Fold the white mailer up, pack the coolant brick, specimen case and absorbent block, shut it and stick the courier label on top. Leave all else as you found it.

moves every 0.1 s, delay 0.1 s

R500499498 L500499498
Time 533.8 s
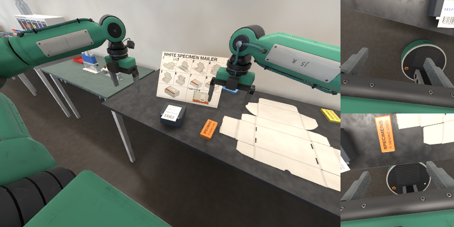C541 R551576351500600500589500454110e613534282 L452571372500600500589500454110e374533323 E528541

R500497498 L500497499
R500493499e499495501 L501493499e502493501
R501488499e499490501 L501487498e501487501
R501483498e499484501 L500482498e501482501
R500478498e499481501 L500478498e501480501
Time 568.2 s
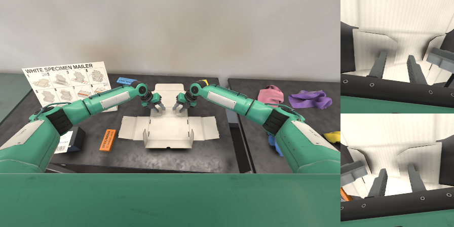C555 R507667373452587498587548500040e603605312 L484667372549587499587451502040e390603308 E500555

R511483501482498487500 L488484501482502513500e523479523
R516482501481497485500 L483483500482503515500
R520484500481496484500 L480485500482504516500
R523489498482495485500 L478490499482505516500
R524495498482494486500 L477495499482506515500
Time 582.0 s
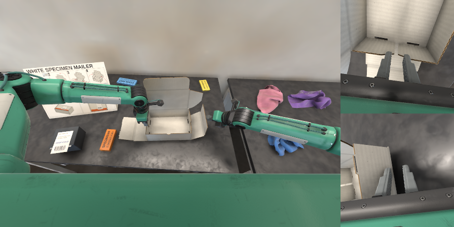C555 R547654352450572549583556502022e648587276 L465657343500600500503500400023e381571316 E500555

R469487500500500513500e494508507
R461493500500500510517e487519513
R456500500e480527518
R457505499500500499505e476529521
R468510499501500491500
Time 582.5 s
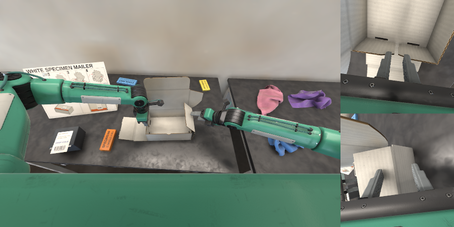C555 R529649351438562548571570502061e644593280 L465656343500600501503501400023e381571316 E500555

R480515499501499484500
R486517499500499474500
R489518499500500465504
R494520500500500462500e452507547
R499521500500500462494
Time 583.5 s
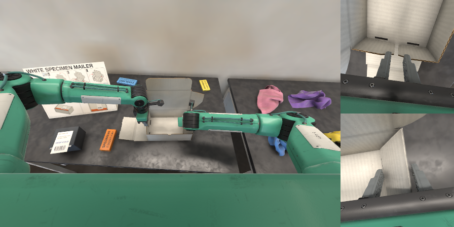C555 R523666351505586551600493503047e611605308 L465656343500600500503500400024e381571316 E500555

R508501500500500499492
R507500500499500500500
R506500500499500501492
R505500500500501501500
R505500501500501500492
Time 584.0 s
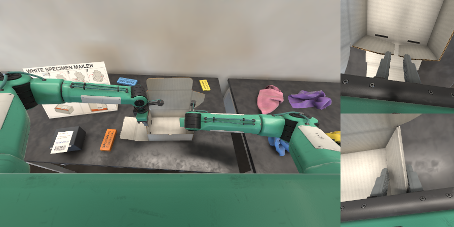C555 R525666351505586550600493503034e613605307 L465656343501600500503500400024e381571316 E500555

hold
R503500501500500499492
hold
R502500500500500499492
hold
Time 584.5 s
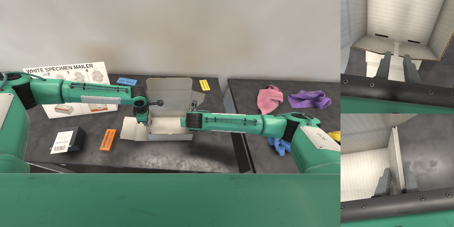C555 R526666351504587550600494503022e614605306 L465656343500600501503501400025e381571316 E500555

R501501500500501499492
R500501500500501502500e501498501
R498501500500500504500
R498500500500500503492
hold
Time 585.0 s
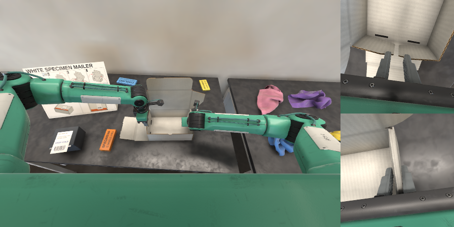C555 R526666351499587550600500503015e616604305 L465656343500600500503500400024e381571316 E500555

hold
hold
R497500500500500500494
hold
hold
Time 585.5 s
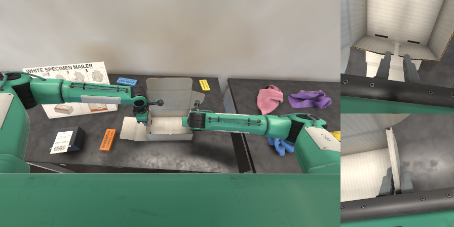C555 R526666351499587550600500502012e616604305 L465656343500600500503500400024e381571316 E500555

hold
R496499500500499500495
hold
hold
hold
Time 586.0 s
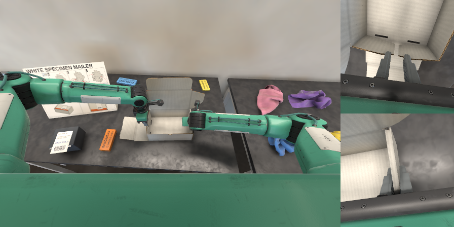C555 R526666351499587550600500503010e617604305 L465656343500600500503500400024e381571316 E500555

R495500499500500500496
hold
R495499499
hold
hold
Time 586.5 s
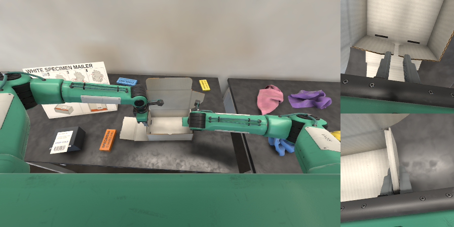C555 R526666351499587550600500502009e617604305 L465656343500600500503500400024e381571316 E500555

R495501499
R495503499
R495506499
R495509499
R495511499
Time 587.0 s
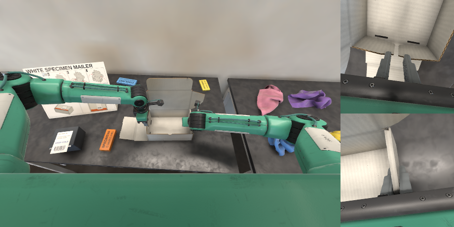C555 R526667351498587550600501502009e616604304 L465656343500600501503501400024e381571316 E500555

R495515499
R495517499500500499508
R495518499
R496520499
R496521500
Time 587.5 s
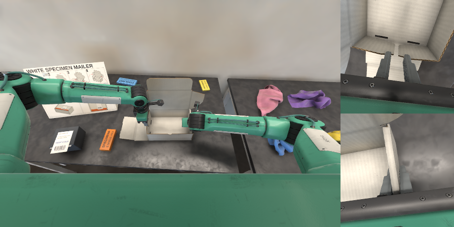C555 R526669351498587549600501502010e616605305 L465656344500600501503501400024e381571317 E500555

R496521501
R496521501
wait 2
R496521502
R496522502
R496523502
R496524502
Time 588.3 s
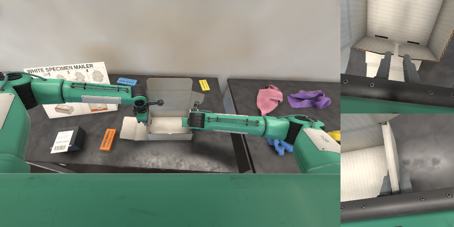C555 R526670352498588547600501502010e616606305 L465656344500600501503501400024e381571318 E500555

hold
R496524502
hold
hold
R496524502505500499510
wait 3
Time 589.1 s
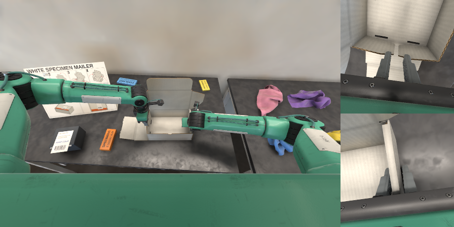C555 R525670351497589546600502503020e616606305 L465656344500600501503501400024e381571318 E500555

hold
R498522503506501497491
hold
R498522503507502498500
hold
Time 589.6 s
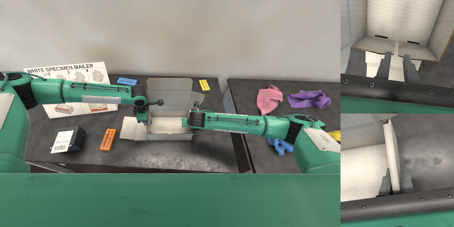C555 R526670351497589545600501504013e616605305 L465656344500600501503501400024e381571318 E500555

hold
hold
R497512503507501499495e495506499 L498500499
R497503503 L499490499
R497501503507501499495 L500482500
L498477500501498499492
